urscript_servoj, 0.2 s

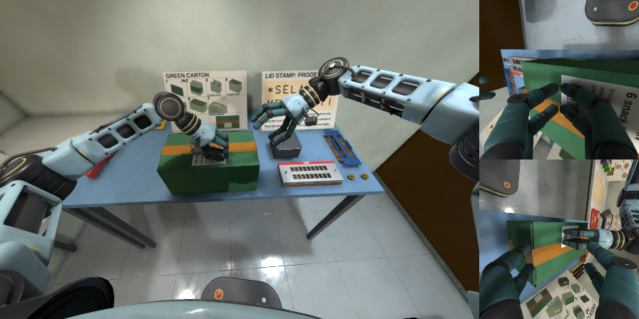R joints 107 29 -112 68 -22 74 99, 529 -34 266, -24 72 -65, -15 63 76, 82, tips 19 -50 132, 19 48 132, -19 48 132, -19 -48 132. L joints 69 50 -64 102 97 -72 -34, 501 99 184, 9 -56 -82, -13 81 -57, 1, tips 19 9 129, 19 -8 129, -19 -9 130, -19 9 129. Torso joints 683. Base. Head 6 49. Camera 132 8 580, 65 6 -75, 10 -100 0
servoj([1.8659, 0.5016, -1.9471, 1.1784, -0.3810, 1.2838, 1.7352]) # right
rq_move(67) # right
set_thumb([0.019, -0.050, 0.132]) # right
set_index([0.019, 0.048, 0.132]) # right
set_middle([-0.019, 0.048, 0.132]) # right
set_ring([-0.019, -0.048, 0.132]) # right
servoj([1.1990, 0.8659, -1.1243, 1.7820, 1.6972, -1.2568, -0.5946]) # left
rq_move(252) # left
set_thumb([0.019, 0.009, 0.129]) # left
set_index([0.019, -0.008, 0.129]) # left
set_middle([-0.019, -0.009, 0.130]) # left
set_ring([-0.019, 0.009, 0.129]) # left
set_torso([0.683])
set_base([0.000, 0.000, 0.0000])
set_head([0.0979, 0.8507])

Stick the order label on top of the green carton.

servoj([1.8587, 0.5154, -1.9393, 1.1680, -0.3721, 1.3011, 1.7190]) # right
rq_move(17) # right
set_thumb([0.019, -0.059, 0.131]) # right
set_index([0.019, 0.061, 0.131]) # right
set_middle([-0.019, 0.060, 0.131]) # right
set_ring([-0.019, -0.060, 0.131]) # right
servoj([1.2063, 0.8500, -1.1401, 1.7742, 1.6904, -1.2430, -0.5860]) # left
rq_move(226) # left
set_thumb([0.019, 0.015, 0.132]) # left
set_index([0.019, -0.014, 0.131]) # left
set_middle([-0.019, -0.014, 0.132]) # left
set_ring([-0.019, 0.014, 0.131]) # left
set_base([0.000, 0.000, 0.0003])
set_head([0.1005, 0.8514])
